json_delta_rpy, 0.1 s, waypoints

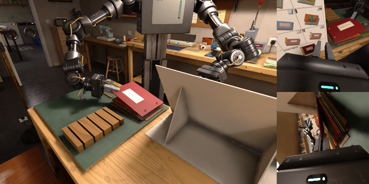R 527 -374 78, 32 93 -18, -17 -13 -98, 4. L 665 -68 135, 20 -86 -48, -98 -14 -15, 15. Base. Camera 1156 -391 413, -86 17 -48, 19 98 0

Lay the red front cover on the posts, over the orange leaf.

{"right": {"position": {"x": -2.0, "y": 0.4, "z": -2.0}, "rotation": {"roll": -4.0, "pitch": 0.0, "yaw": -1.0}, "grip": 0.20}, "left": {"position": {"x": 0.1, "y": 0.5, "z": -0.2}}}
